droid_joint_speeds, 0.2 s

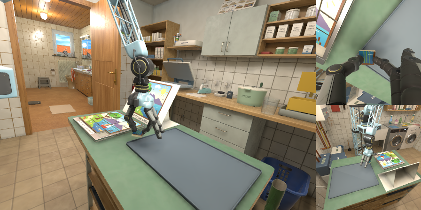R joints 10 44 -25 121 45 25 1, 531 -280 78, 0 0 -100, 31 -95 0, 24, tips 0 -25 176, 30 101 174, 0 22 178, -30 101 174. Torso joints 622. Base. Camera 29 -651 363, 84 48 -26, 51 -86 8

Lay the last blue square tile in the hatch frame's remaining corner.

[-0.33, -0.11, 0.01, 0.38, 0.36, -0.20, 0.55, 0.94, 0.000, 0.000, 0.000, 0.000, 0.000, 0.000, 0.000, 0.000, 0.000, 0.000, 0.000, 0.000, -0.002, 0.000, 0.000, 0.00]
